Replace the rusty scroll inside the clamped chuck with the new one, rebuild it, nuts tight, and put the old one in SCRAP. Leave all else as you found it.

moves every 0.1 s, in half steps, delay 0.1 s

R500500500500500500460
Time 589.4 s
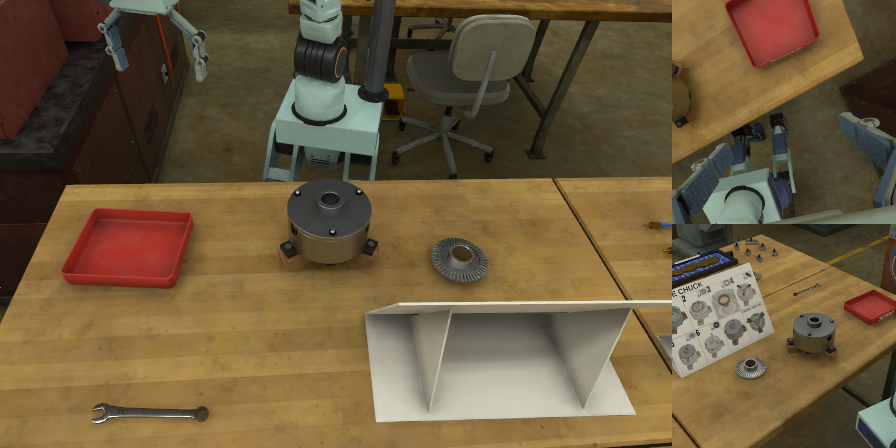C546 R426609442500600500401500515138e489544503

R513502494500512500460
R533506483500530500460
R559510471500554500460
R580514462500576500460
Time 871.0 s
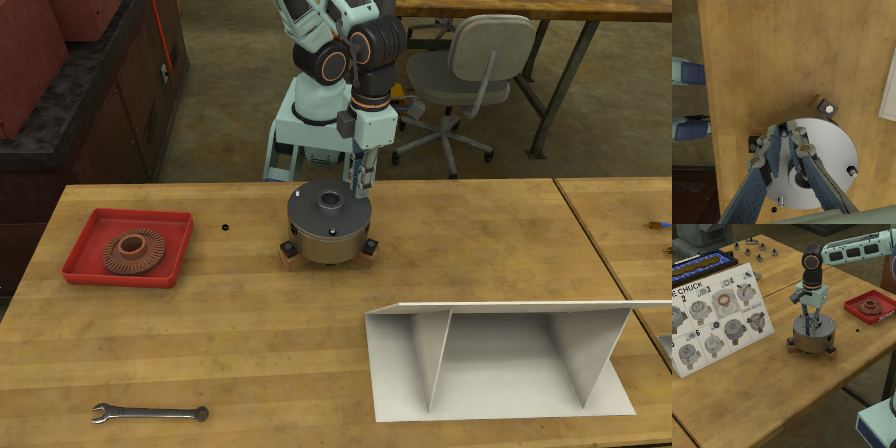C546 R520645412501600500529499404012e469554482

R498500501501602502500
R498500501500604500500
R498500501500604500500e535486517
R498500501501604502500
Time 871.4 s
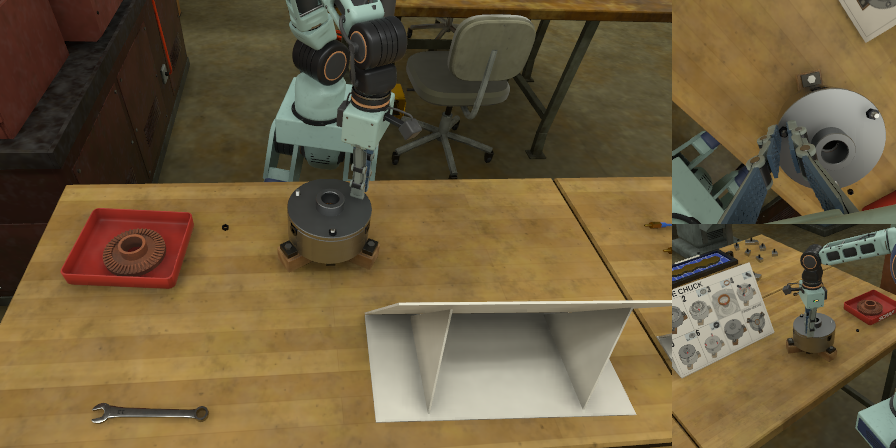C546 R520645412501600500454500411012e480549487

R498498501501604502500
R500498503500604500500
R500498503500604500500
R500498503500604500500
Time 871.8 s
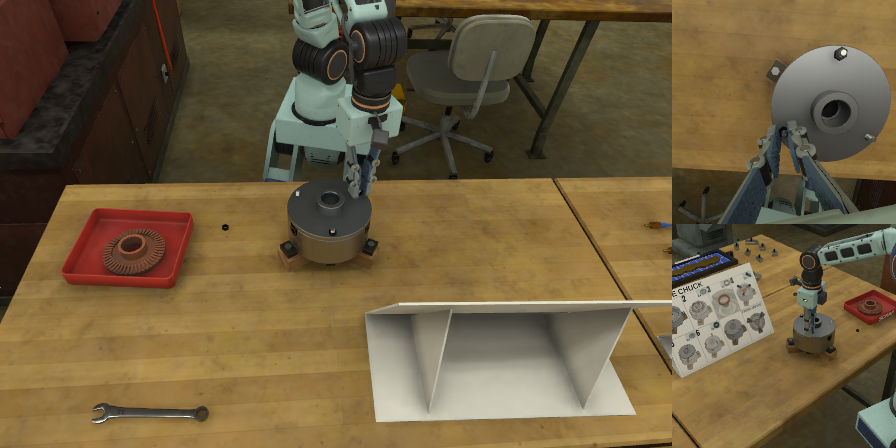C546 R520645412500600500403500478012e487547489

R500498503500602500500
R500498503500602500500
R500498503500604500500e507500502
R500498503500604500500
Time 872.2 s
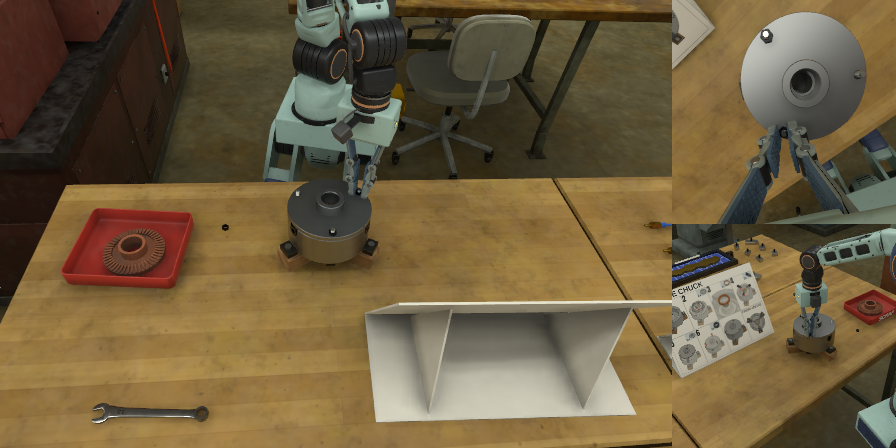C546 R520645412500600499414500551012e490546490

R501498502502604499500
R501498502502604499500
R501498502500588500500
R501498502500568500500
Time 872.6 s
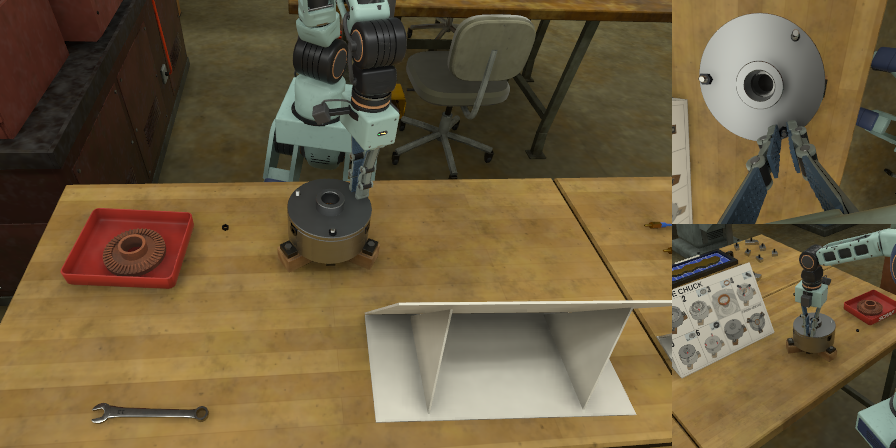C546 R520645412500600500472500596012e492546491

R501498502500552500500
R501498502499544498500
R501498502499544498500
R501498502500544500500
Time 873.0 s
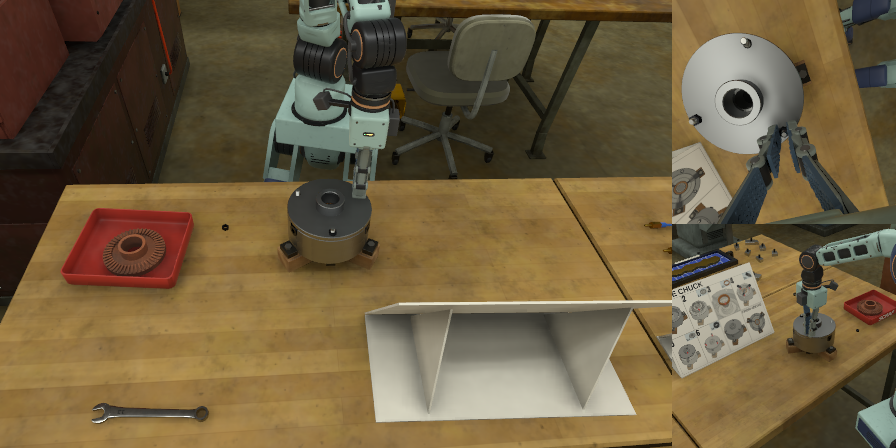C546 R520645412500600500507500600012e493546491

R501498502500544500500
R501498502500544500500
R500500500500500500500
hold
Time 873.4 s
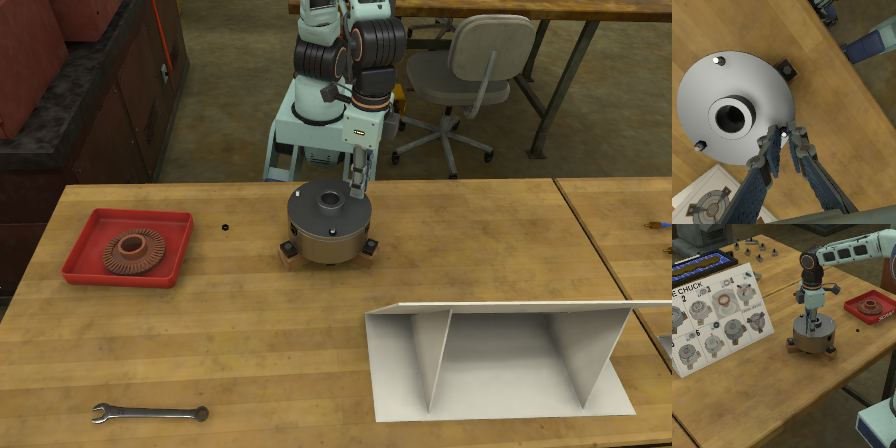C546 R520645412500600500538500592012e494546492

hold
hold
hold
R500500500500498500512
hold
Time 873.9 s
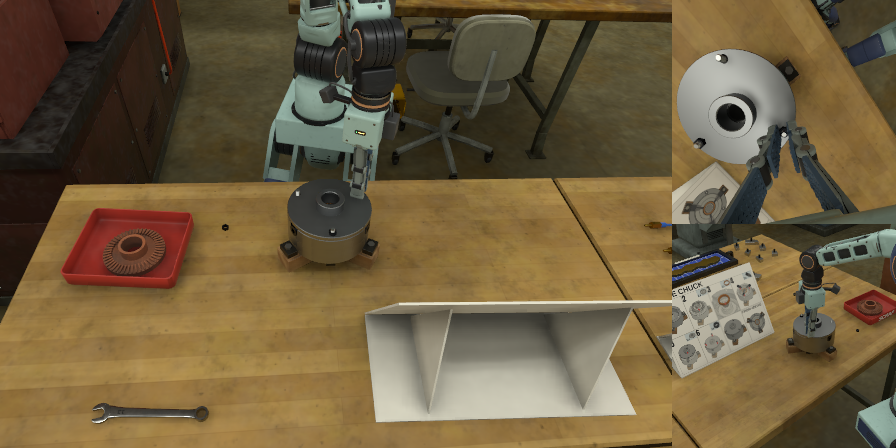C546 R520645412500600500531500595012e494546491

hold
hold
hold
hold
R501480502
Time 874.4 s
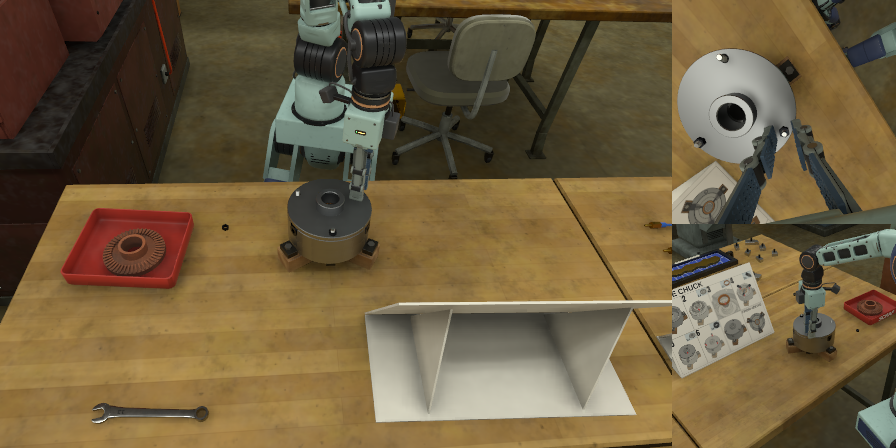C546 R520645412500600500530500595024e494546491

R498460501
R484456500500492500500
R466468497500480500500
R434480496500458500500
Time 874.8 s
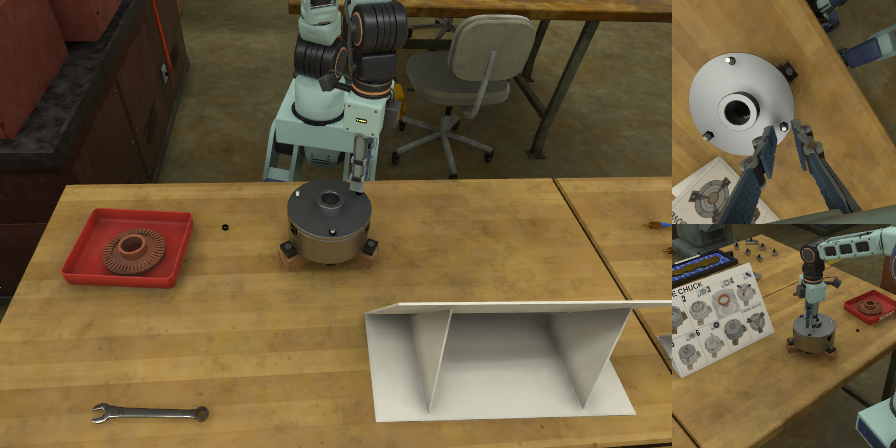C546 R519639413500600500528500596024e495545494

R405488496500436500500
R387496496500422500500
R381504495501418502500
R378512495501416502500
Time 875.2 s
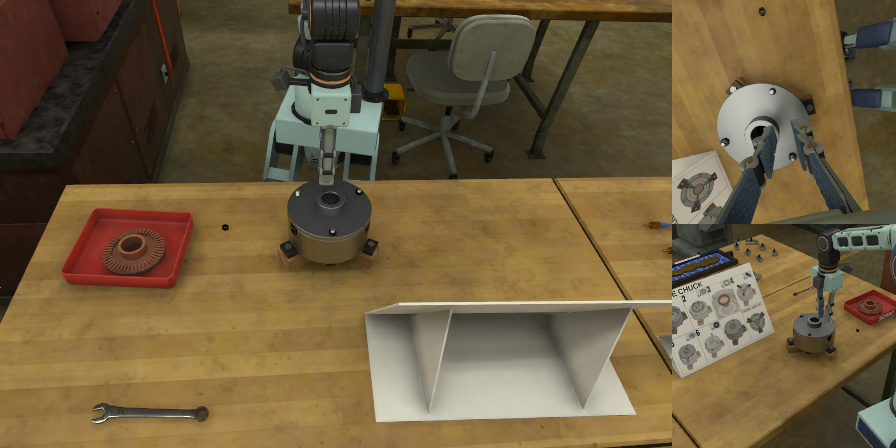C546 R497636412500600499478501597024e492545497

R381518495501416502500
R387530496500416503500
R390544496500414503500e451512482
R398560497498416501500
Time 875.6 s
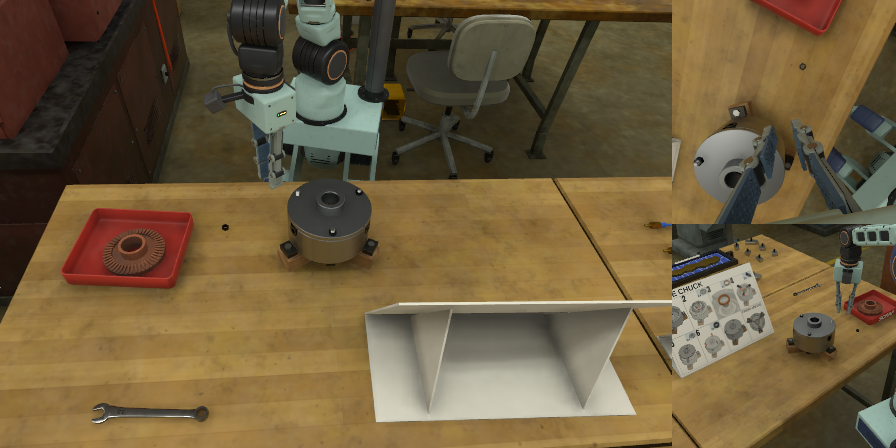C546 R472641411500600500425500566024e483547493

R409576498500416500500
R436590499500420503500
R458596496500428503500
R479578497500450503500
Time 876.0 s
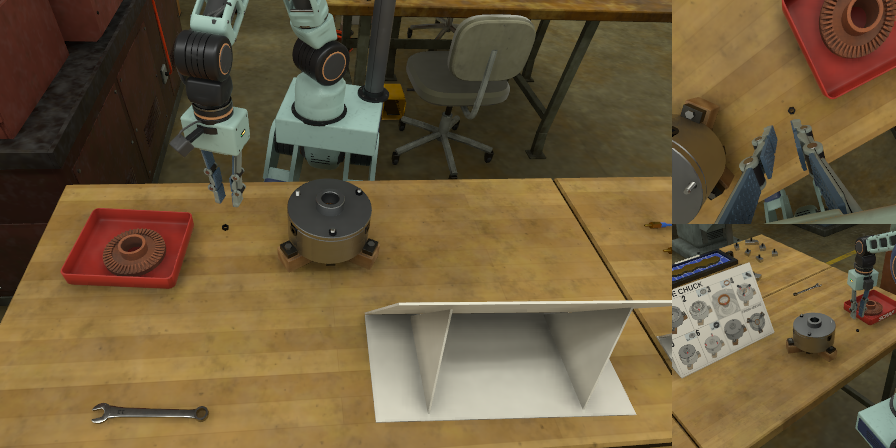C546 R455656410501600500402501518024e473550489

R493554498498474501500
R500526500498490501500
hold
hold
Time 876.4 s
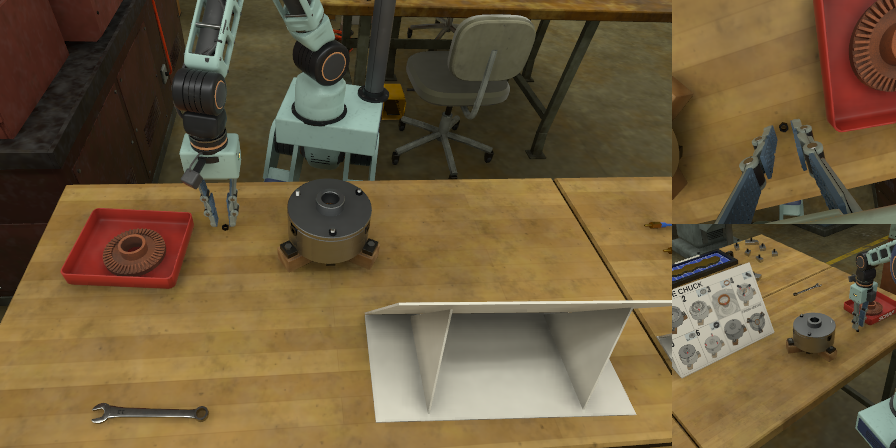C546 R452668410500600500400500493024e467554485

hold
hold
R500510500500498500500
R503520500500496500500
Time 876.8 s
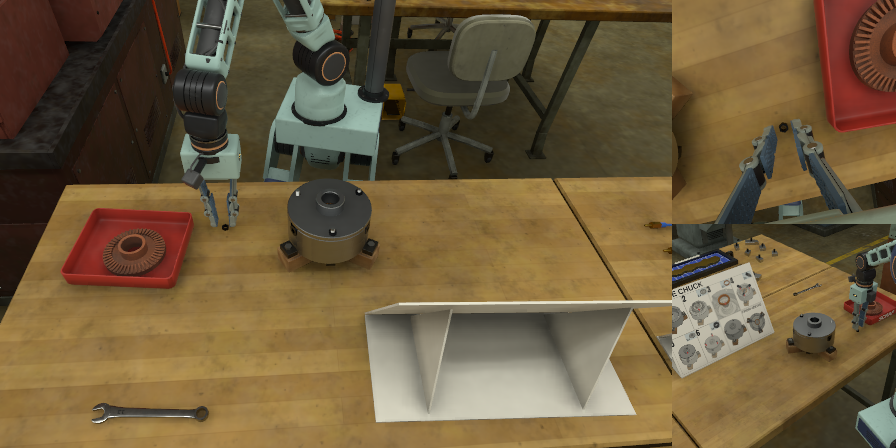C546 R452669410500600500400500493024e467554484

R503524500
R500520500
hold
hold
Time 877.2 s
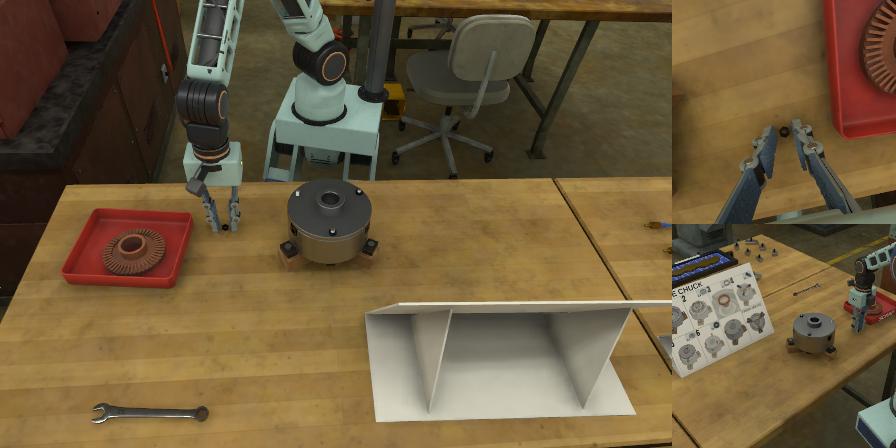C546 R453673410500600500400500491024e466555483

R500502500
R500502500500500500476
hold
hold
hold
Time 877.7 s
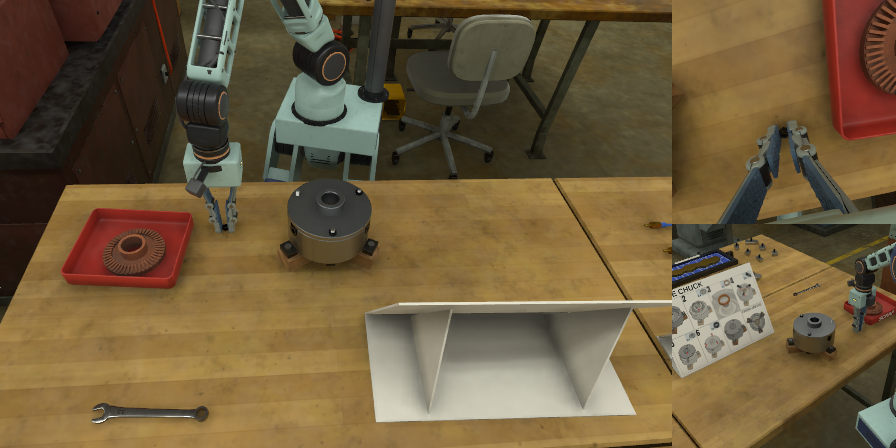C546 R453673410500600500400500491012e466555483

hold
hold
hold
hold
R500478500500484500500
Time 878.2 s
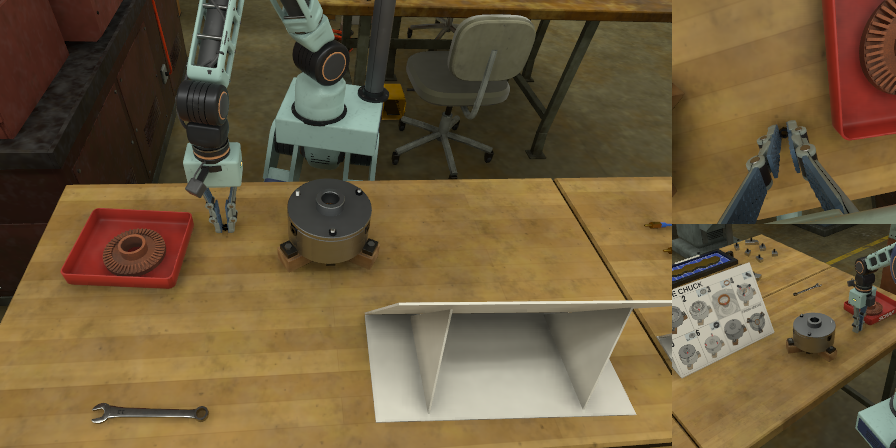C546 R453673410500600500400500491012e466555483

R501454502500466500500
R506434500500440500500e503486529
R512430498500416500500e502488530
R518428500500404500500e506488529
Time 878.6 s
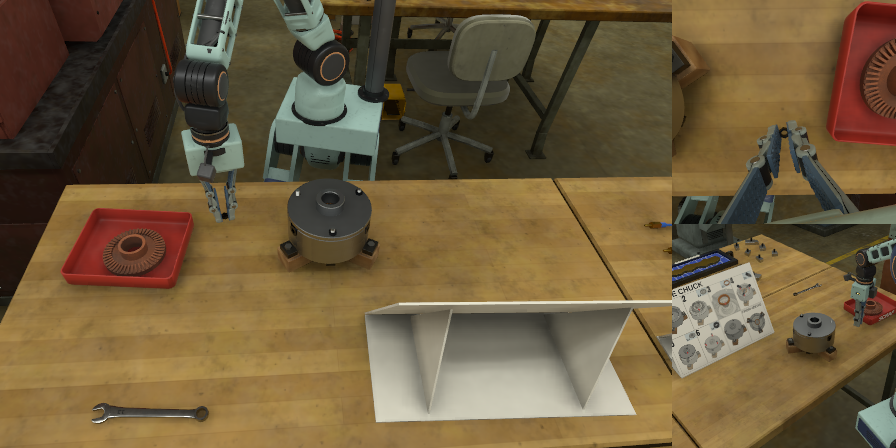C546 R453662410500600500409500458012e467553487

R528430500502404499500e511490525
R538436499503404500500e512490521
R547444500501402502500e511492517
R557454499500404500500
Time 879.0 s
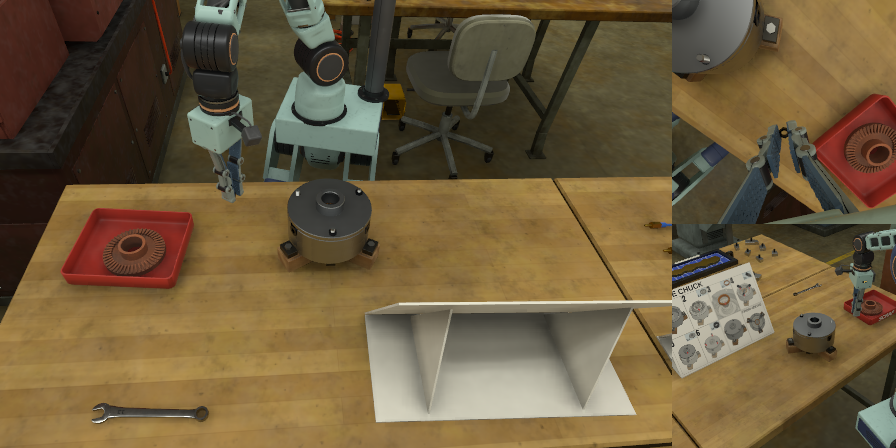C546 R460648410500600500459500409012e469550493

R565462500502404499500
R571472500502402499500
R572482499502404499500
R574490501500404500500e489504496
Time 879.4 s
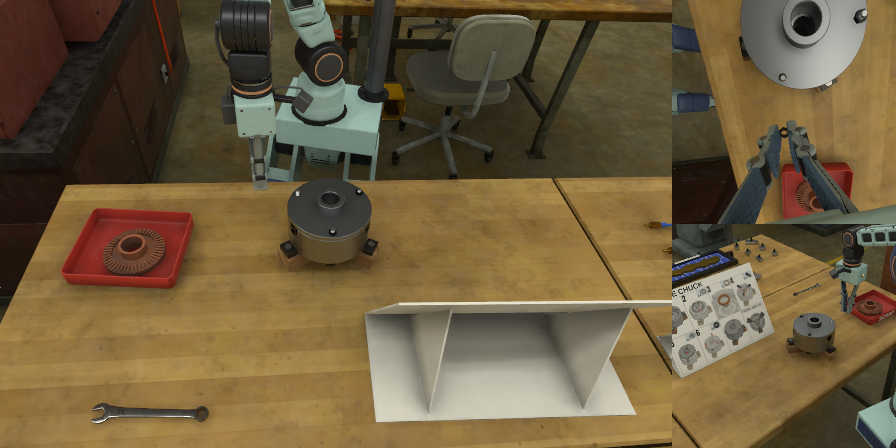C546 R474640410500600500531500405012e472549495

R572498499500408500500e482508491
R560504500502432499500e487508488
R544510500500458497500e493506488
R524508501500482497500e495504494
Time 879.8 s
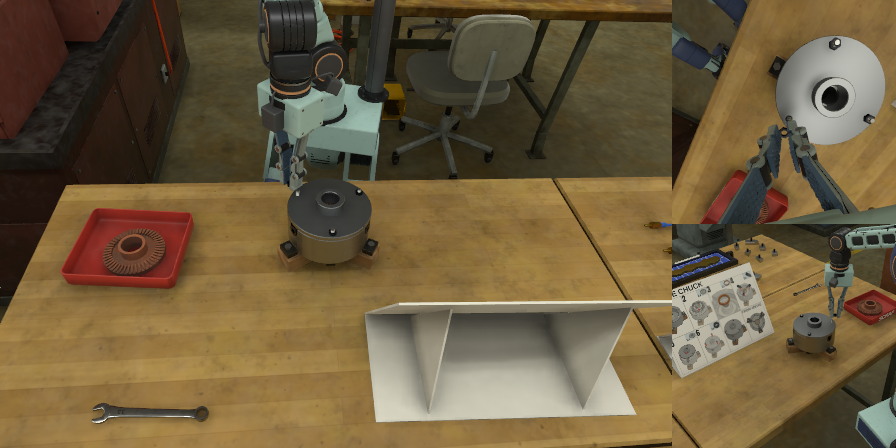C546 R489640410499600500578501438012e470550494

Re496502498
R502500499500500500500
hold
R500500500
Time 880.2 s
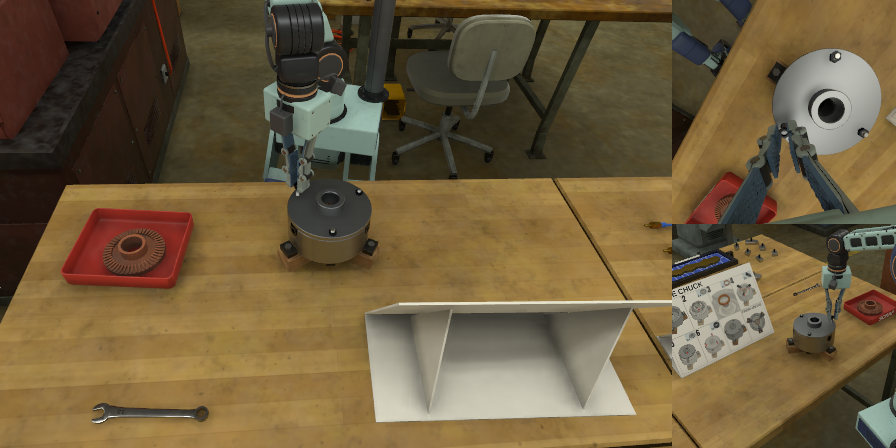C546 R491641410500600500581500442012e469550493

hold
R500502500
R499504498
R499508498
R500508500
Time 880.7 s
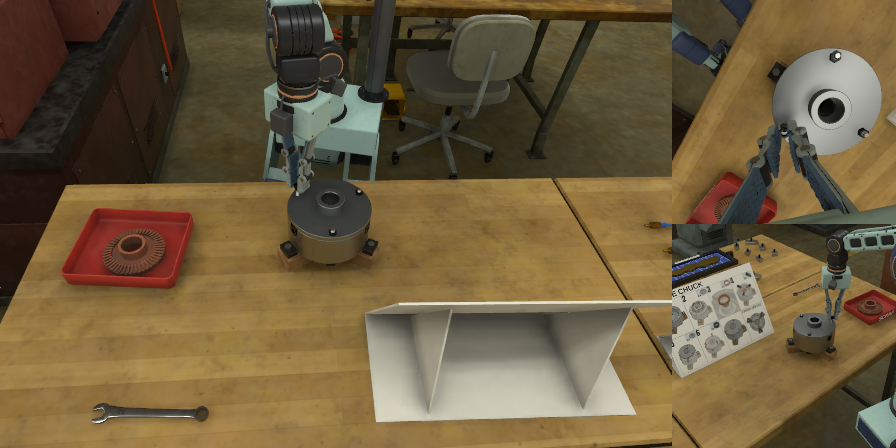C546 R490641410500600500581500441012e469551492

R500510500
R500510500
R500510500
R500508500
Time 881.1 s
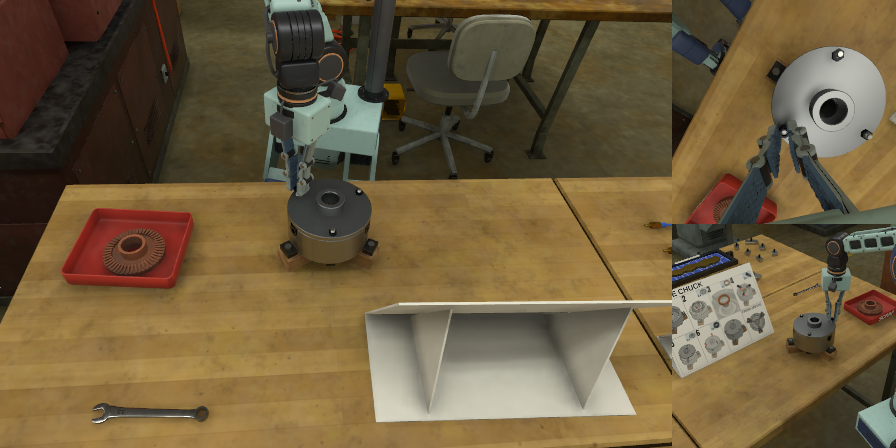C546 R490643410500600500581500441012e468551492

R500506500
hold
hold
R500502500498546501500
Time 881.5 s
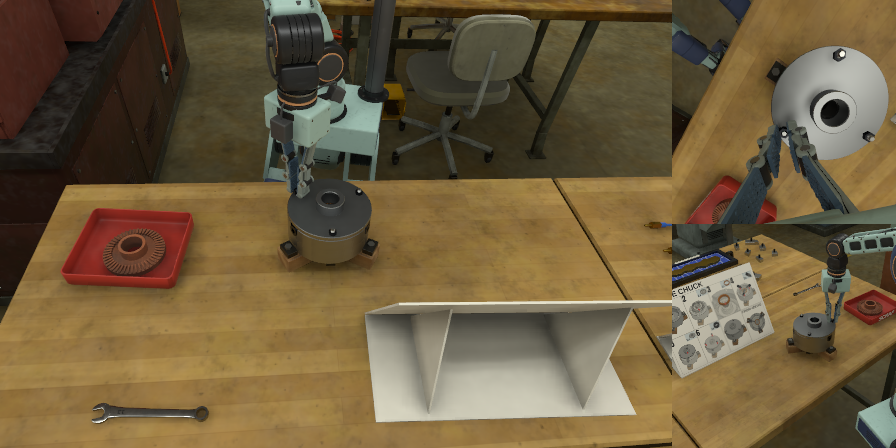C546 R490644410500600500581500441012e468551492

R500502500498592501500
R500502500500610500500
R498502501500608500500
R498502501500608500500
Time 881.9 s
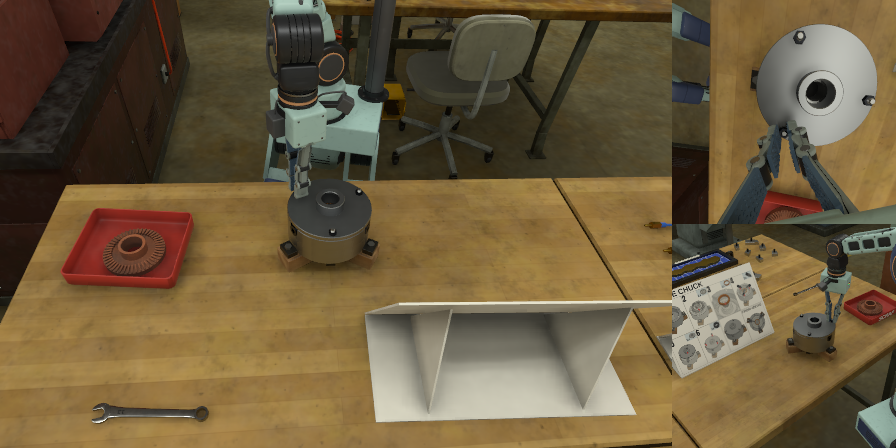C546 R491644410500600500539500408012e475549493

R498502501500610500500
R498500501500610500500
R498500501500610500500
R498500504500610500500
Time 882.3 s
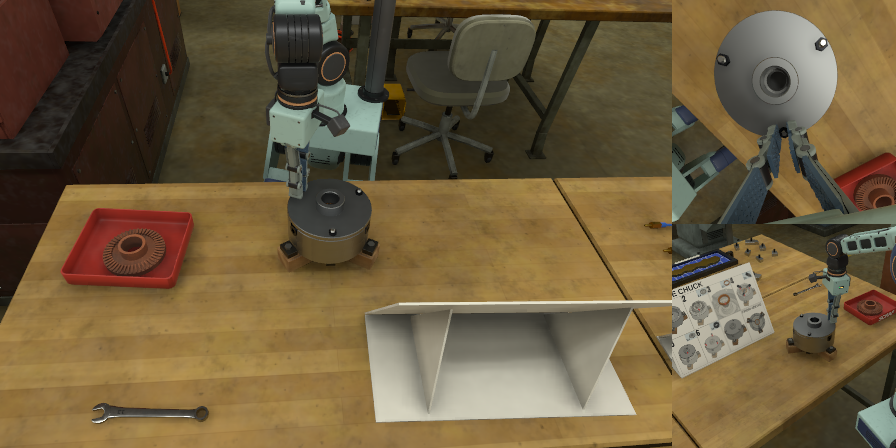C546 R491644410500600499450499413012e483547493

R498500504502610499500
R498500504502610499500
R500500503502610499500
R501500504502608499500e503500497
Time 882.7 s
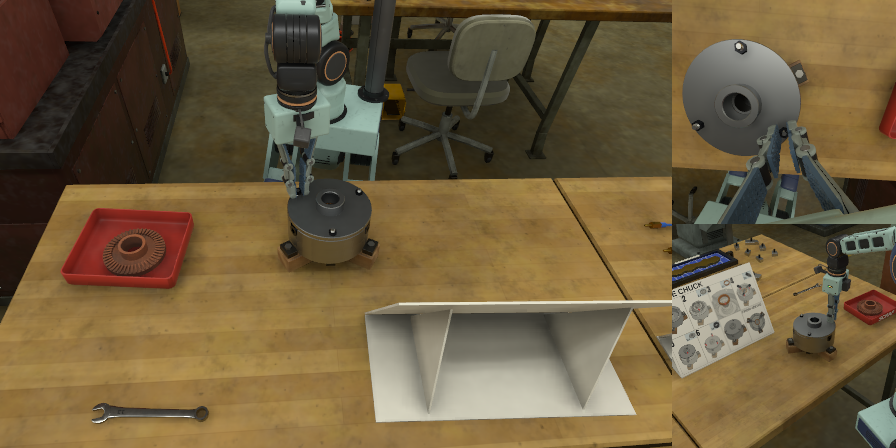C546 R490644409500600499405500468012e485546493

R501500504502610499500
R501500504502610499500
R501500504502608499500
R503500503502610499500
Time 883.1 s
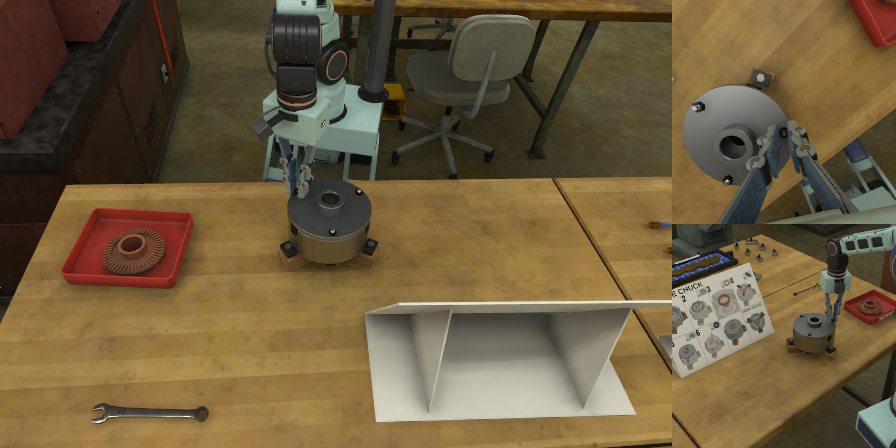C546 R490644409500600499412500548012e487546493

R503500503500610500500
R503500503500608500500
R503500503500608497500
R504500502500610497500
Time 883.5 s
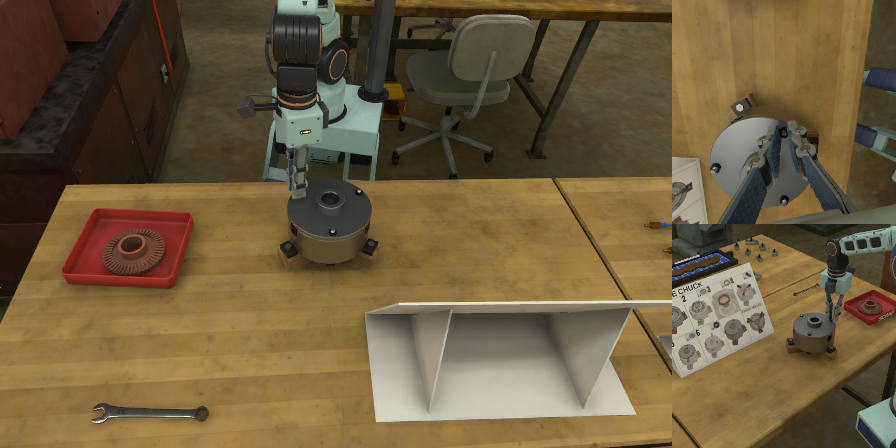C546 R490644410499600500475500597012e489546493

R504500502500610500500
R504500502500610500500
R503500500499610498500
R503500500499610498500
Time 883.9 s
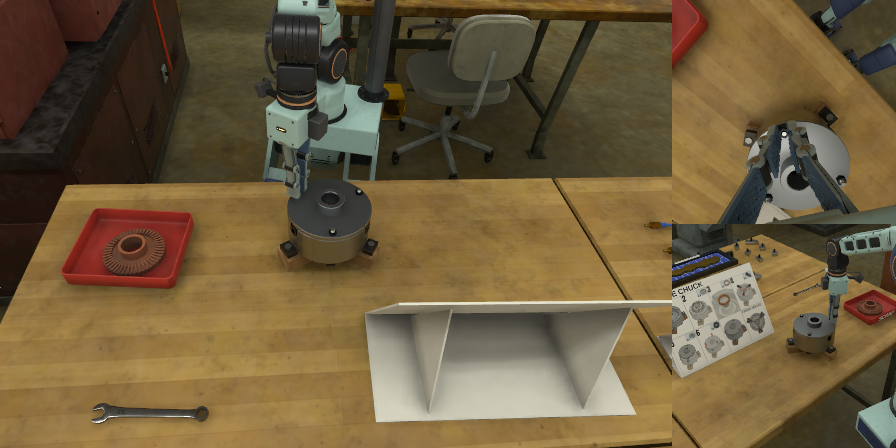C546 R490644410500600500563500578012e491546493

R503500500500602500510
R503500500500566500508
R502500499499526498500
hold
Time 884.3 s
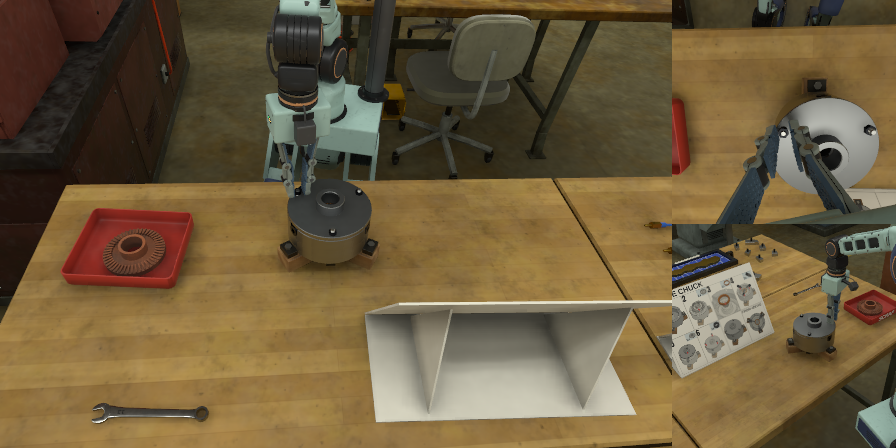C546 R490644410499600500595501530022e492546493

hold
R500500500500500500500
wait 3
R500500500501454502500e490500498
R500500500501408502500
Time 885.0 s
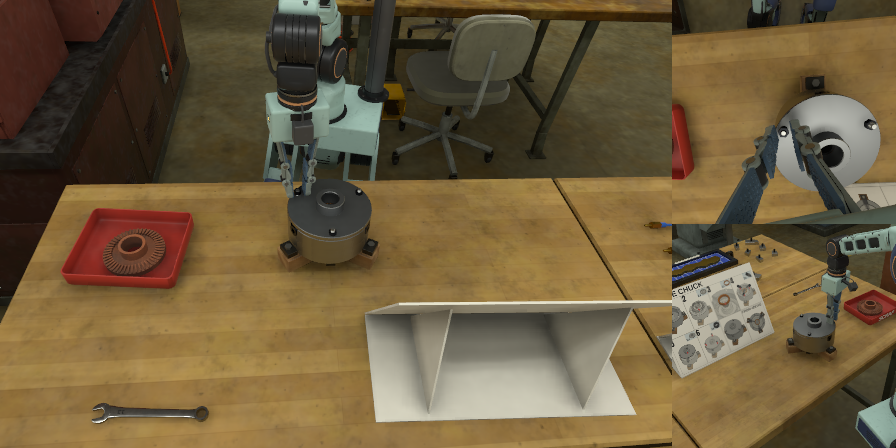C546 R490644410500600499596500527020e492546493

R498502501500392500500
R501502502502390499500
R500500500500390500500
R500500497500388500500
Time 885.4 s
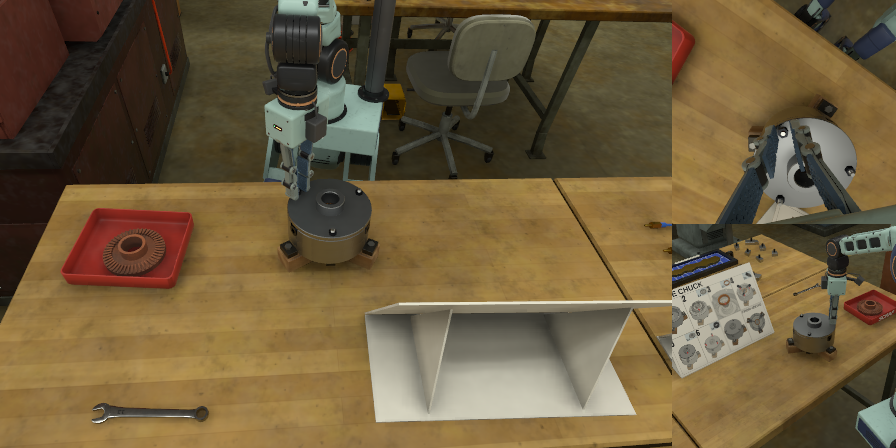C546 R490645410500600500552500585020e490546493

R500500500500390500500
R500500500500390500500
R500500500500388500500
R500500500500388500500e486502499
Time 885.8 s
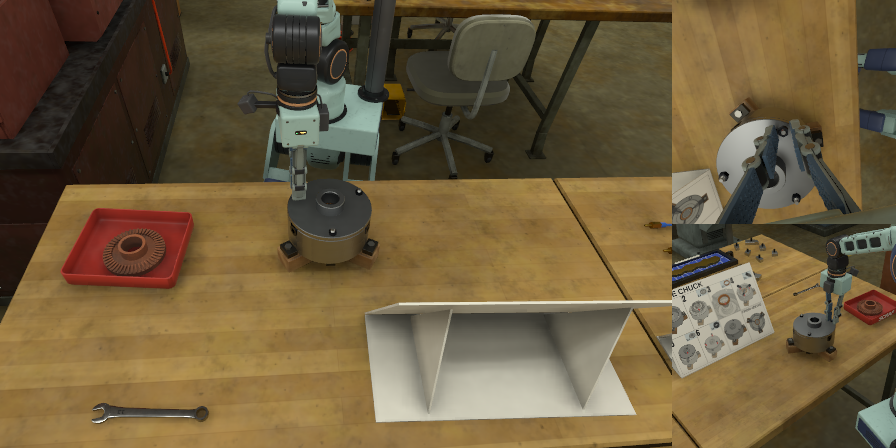C546 R490644410500600500462500592020e489546493

R500500500501390502500
R498500501500388500500
R500500500500388500500
R500500500500390500500
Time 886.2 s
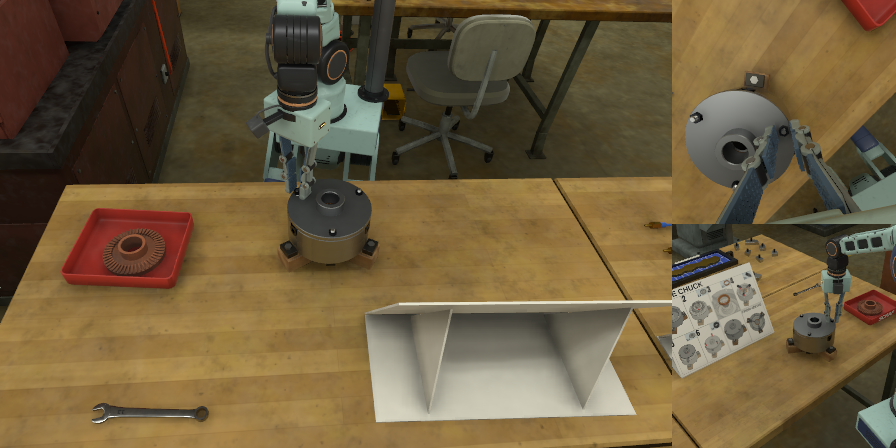C546 R490645410500600500410500543020e487546493

R500500500500390500500
R500500500500390500500e483504499
R500502500500390500500
R500502500500390500500
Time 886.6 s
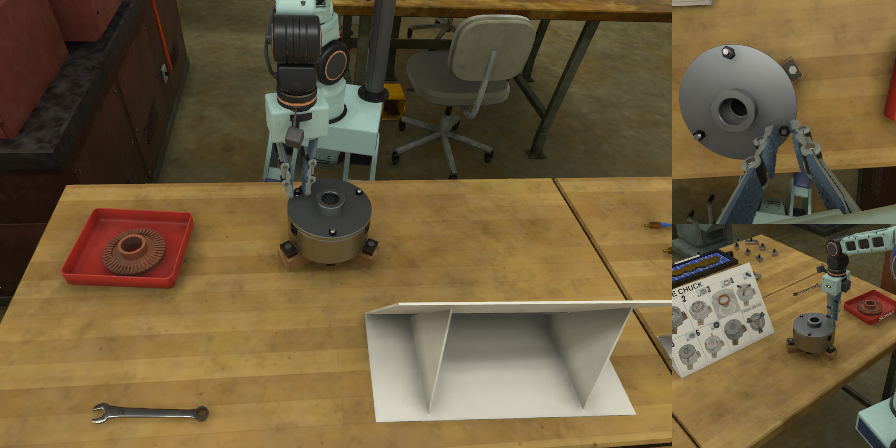C546 R490644410500600500407500462020e484546493

R500500500500390500500
R500500500498388501500e479504500
R500500500498388501500
R498500501501388502500
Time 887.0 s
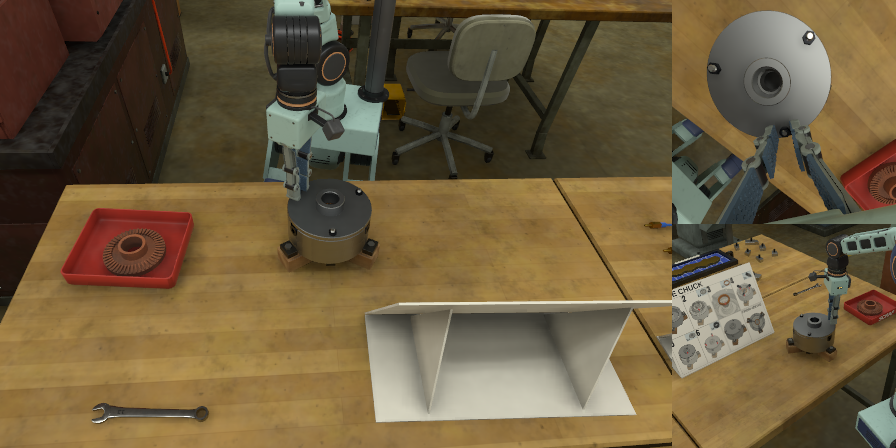C546 R490645410500600500476500403020e479547493

R500500500501390502500
R500500500500390500500
R500500500500390500500e458514496
R500502500500398500488
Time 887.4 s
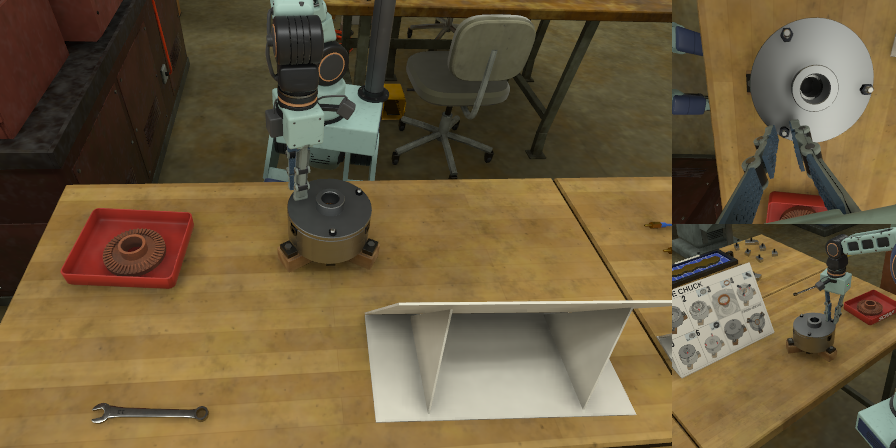C546 R490644410500600500555500417020e472549492

R500502500500438500500
R501500502500488500500
R500500500500546500500
R500500500500588500500
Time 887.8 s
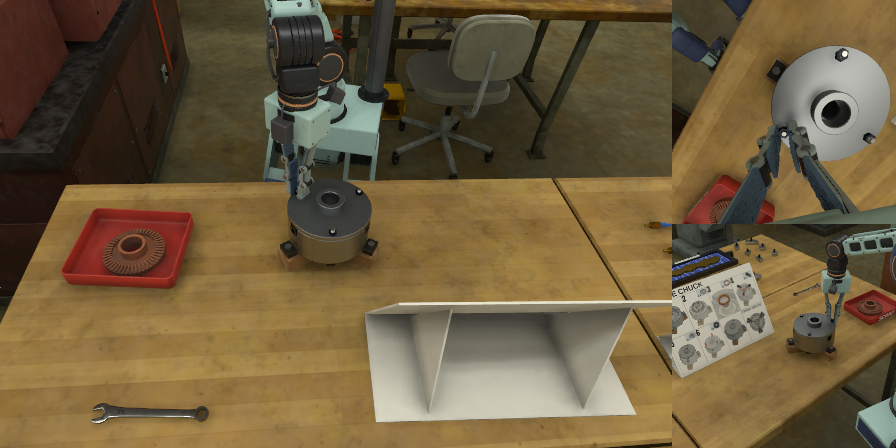C546 R490645410500600500581500441012e469551492

R500500500500606500495
R500498500500610500500
R498498501500610500500
R498498501500610500500
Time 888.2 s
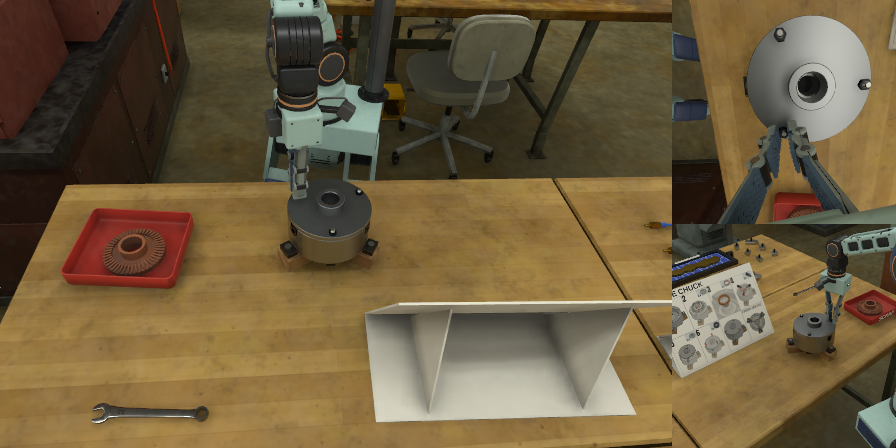C546 R490645410500600500521500402012e477548493

R500498503500610500500
R500498503500610500500
R500498503500612500500
R500498503500610500500
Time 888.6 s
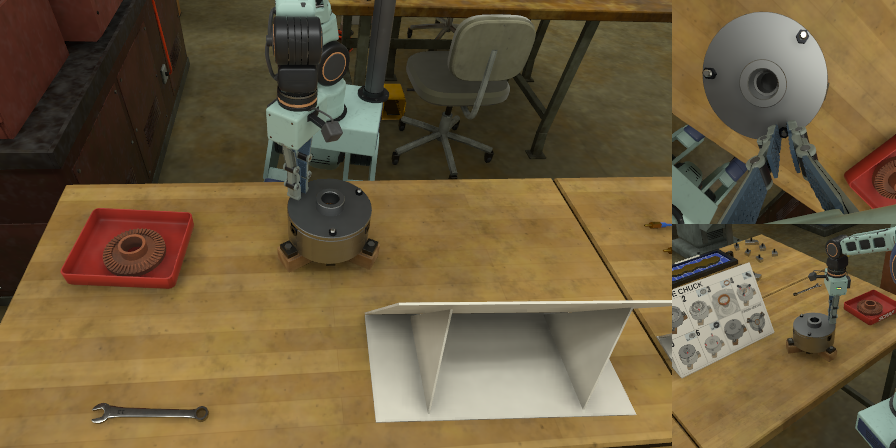C546 R490645410500600500434500425012e484547493

R500498503502610499500
R500498503502610499500e504498499
R500498503500610500500
R500498503500608500500
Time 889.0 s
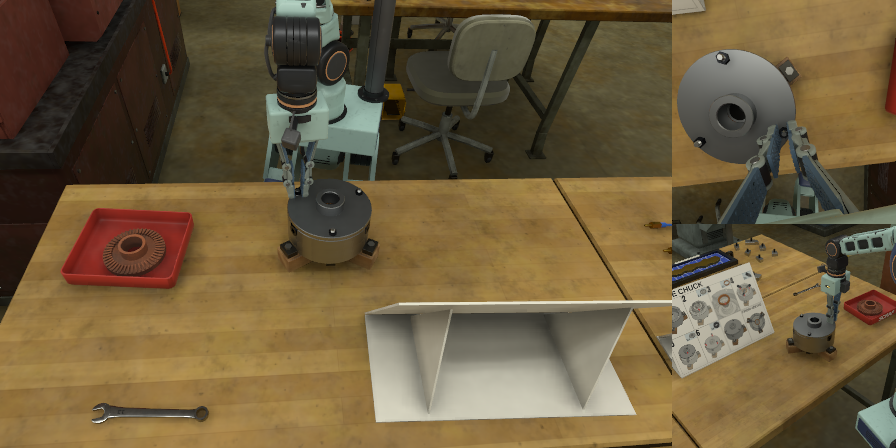C546 R490645410500600500400500499012e486546493

R501498504500610500500
R503498503500610500500
R503498503502610499500
R503498503500610497500
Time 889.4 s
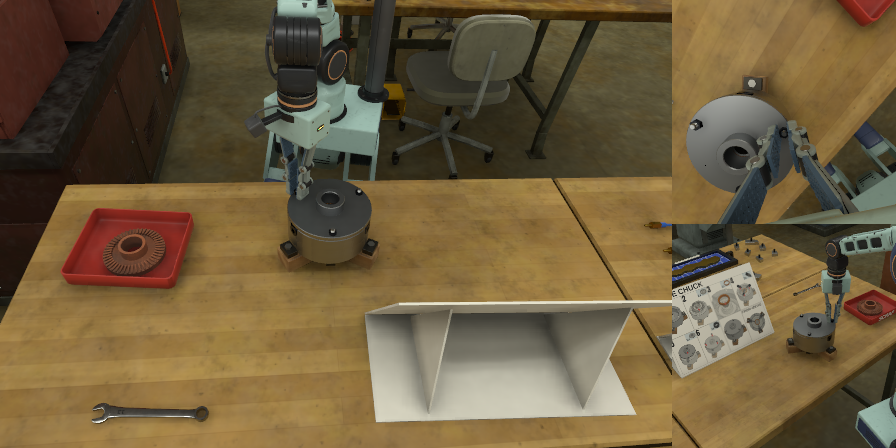C546 R490645410499600500424500565012e488546493

R503498503499612498500
R503498503500610500500
R503498503502610499500
R501498502502612499500
